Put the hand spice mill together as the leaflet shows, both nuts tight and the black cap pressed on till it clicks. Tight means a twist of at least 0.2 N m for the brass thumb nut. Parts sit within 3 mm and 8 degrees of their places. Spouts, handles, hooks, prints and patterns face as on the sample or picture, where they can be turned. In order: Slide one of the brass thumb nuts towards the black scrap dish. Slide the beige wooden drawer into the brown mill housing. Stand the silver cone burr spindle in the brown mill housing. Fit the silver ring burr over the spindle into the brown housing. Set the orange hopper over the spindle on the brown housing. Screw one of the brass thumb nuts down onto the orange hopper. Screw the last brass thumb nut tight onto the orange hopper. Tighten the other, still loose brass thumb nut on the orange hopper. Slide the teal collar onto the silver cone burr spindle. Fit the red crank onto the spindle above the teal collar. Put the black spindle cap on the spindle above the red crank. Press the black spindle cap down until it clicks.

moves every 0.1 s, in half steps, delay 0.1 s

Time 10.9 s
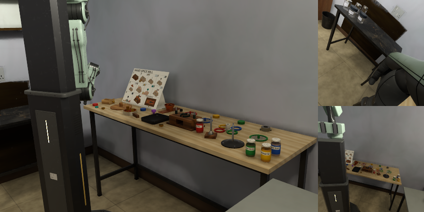C514 R361614738501600500418501558020t519529649i520583650m508552590r487548580e395576640

R392504529500472503500
R392504529500472503500
R392502529500474503500
R392502529503474503500
R393502528503474503500
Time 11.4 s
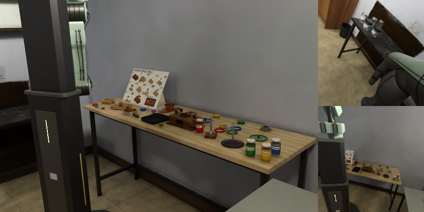C514 R332614746501600499406501535020t519529649i520583650m508552590r487548580e388573658

R393502528500476503500
R392502529500478503500
R393502528501480501500
R398502527501480501500
R415502521501484501500
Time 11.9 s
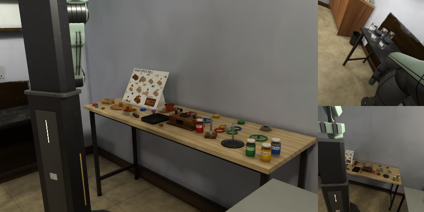C514 R303615754501600499401501514020t519529649i520583650m508552590r487548580e374564677

R436500514501490501500
R462500509
hold
R497500500
hold
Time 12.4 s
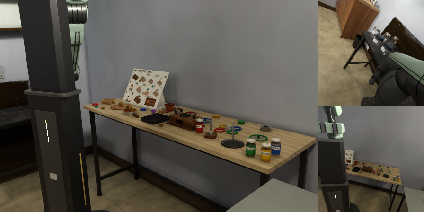C514 R291616757501600500400501508020t519529649i520583650m508552590r487548580e365557686

hold
B505500500
B517500500
R503500503 B530500500
B538500500
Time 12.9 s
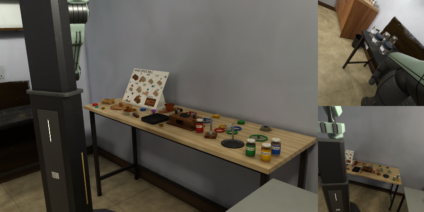C514 R293615760501600501400501508020t519529649i520583650m508552590r487548580e366557688

B538500500
B531500500
B516500500
B506500496
B506500487
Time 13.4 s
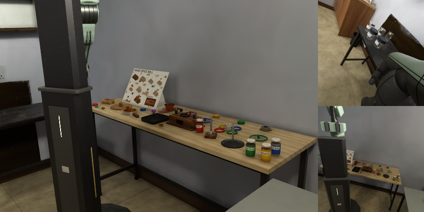C514 R301616776500600499400500508020t519529649i520583650m508552590r487548580e374557704

B514500476
R507502507 B521499465
B527499455
R506502505 B532499448
B535498444
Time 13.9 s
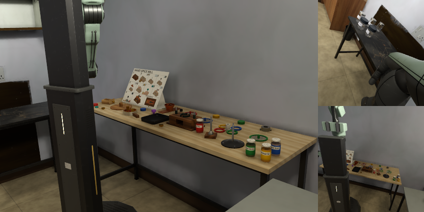C514 R324616795500600500402500520020t519529649i520583650m508552590r487548580e386557713

B537498440
R503498500 B537498440
B536498442
B533498446
B529498453
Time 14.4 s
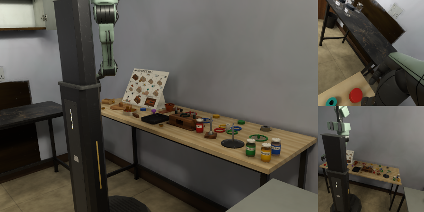C514 R374616824500600500409500542020t519529649i520583650m508552590r487548580e415557730

B524499461
B519499471
R496500499 B512499481
R496500501 B505500492
R492500497
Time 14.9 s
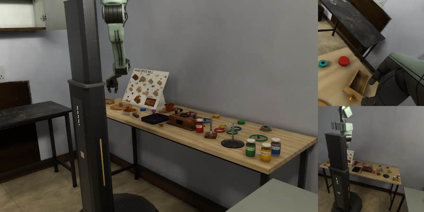C514 R403616834500600500415500552020t519529649i520583650m508552590r487548580e435557736

hold
R499498497
hold
hold
hold
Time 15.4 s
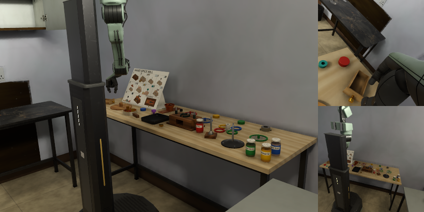C514 R402615834500600500415500552020t519529649i520583650m508552590r487548580e435557736

hold
R496516492i500501500
R494538485500498500500t501498500i500502500
R493556483500496500500
R494562485
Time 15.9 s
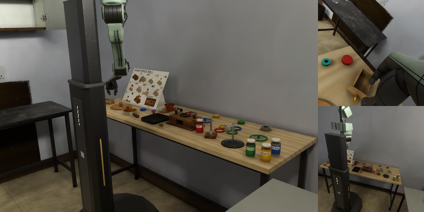C514 R401621832500600500414500551022t519528649i520585650m508552590r487548580e434558735

R497556490502498501500t500499500
R499544497
R500532500
R500522500
R500510500
